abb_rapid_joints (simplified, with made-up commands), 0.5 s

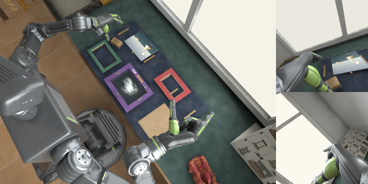R joints 35 58 13 143 -142 81 -58, 438 -304 481, 84 55 -5, 55 -83 11, 72, tips 15 -12 123, 15 106 124, 6 44 74, -10 40 66, -22 39 59. L joints 28 56 -22 125 33 -78 62, 499 281 155, 27 -17 -95, -93 -30 -22, 96, tips 15 12 123, 21 -106 124, 4 -106 125, -13 -107 122, -28 -104 102. Torso joints 415. Base. Camera 238 -318 1042, 17 25 -95, 81 -58 -1
T_ROB_R: MoveAbsJ [35.2,58.2,12.7,142.6,-142.0,80.6,-58.1], v10, fine, tool0;
T_ROB_R: g_MoveTo 71.9;
T_ROB_R: Set_thumb [15.1,-12.3,123.0];
T_ROB_R: Set_index [15.3,105.6,123.7];
T_ROB_R: Set_middle [6.0,43.6,74.2];
T_ROB_R: Set_ring [-9.8,40.0,66.1];
T_ROB_R: Set_little [-21.6,38.6,59.4];
T_ROB_L: MoveAbsJ [27.6,55.7,-21.7,125.5,32.9,-78.1,62.2], v10, fine, tool0;
T_ROB_L: g_MoveTo 96.0;
T_ROB_L: Set_thumb [15.1,12.0,123.1];
T_ROB_L: Set_index [21.1,-105.7,124.2];
T_ROB_L: Set_middle [4.0,-106.2,125.3];
T_ROB_L: Set_ring [-12.5,-106.9,121.5];
T_ROB_L: Set_little [-28.1,-104.4,102.2];
Set_torso [414.8];
Set_base [0.0,0.0,0.0];

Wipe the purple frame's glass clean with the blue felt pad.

T_ROB_R: g_MoveTo 71.6;
T_ROB_R: Set_thumb [14.9,-12.0,123.1];
T_ROB_R: Set_index [15.6,105.7,124.2];
T_ROB_R: Set_middle [6.0,43.5,74.1];
T_ROB_R: Set_ring [-9.8,40.1,66.0];
T_ROB_R: Set_little [-21.5,38.6,59.3];
T_ROB_L: MoveAbsJ [28.4,54.6,-22.4,125.7,33.4,-81.1,63.5], v20, fine, tool0;
Set_base [0.0,0.1,0.0];
